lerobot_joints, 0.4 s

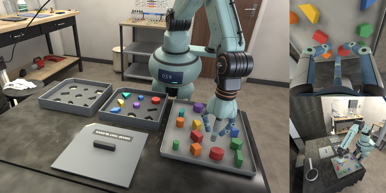R joints -23 47 78 -5 48 -26, 528 239 837, 0 0 -100, 61 79 0, 34, tips 0 -25 146, 22 12 147, -21 13 147. Torso joints 265. Base. Camera 1091 143 1280, -83 -23 -51, -29 96 3
{"j1.pos": -23.4, "j2.pos": 46.8, "j3.pos": 78.3, "j4.pos": -4.5, "j5.pos": 47.5, "j6.pos": -26.2, "grip.pos": 24, "thumb_x.pos": 0.0, "thumb_y.pos": -24.9, "thumb_z.pos": 146.3, "index_x.pos": 21.7, "index_y.pos": 12.3, "index_z.pos": 146.8, "middle_x.pos": -21.5, "middle_y.pos": 12.7, "middle_z.pos": 146.7, "t1.pos": 265.0, "forward.pos": 0.0, "left.pos": 0.0, "turn_left.pos": 0.0}

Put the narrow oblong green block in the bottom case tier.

{"j1.pos": -28.0, "j2.pos": 58.7, "j3.pos": 55.3, "j4.pos": -4.6, "j5.pos": 58.4, "j6.pos": -28.8, "grip.pos": 24, "thumb_x.pos": 0.0, "thumb_y.pos": -24.3, "thumb_z.pos": 146.3, "index_x.pos": 21.9, "index_y.pos": 12.3, "index_z.pos": 146.9, "middle_x.pos": -21.2, "middle_y.pos": 12.6, "middle_z.pos": 146.7, "t1.pos": 265.0, "forward.pos": -0.2, "left.pos": 0.1, "turn_left.pos": 0.0}
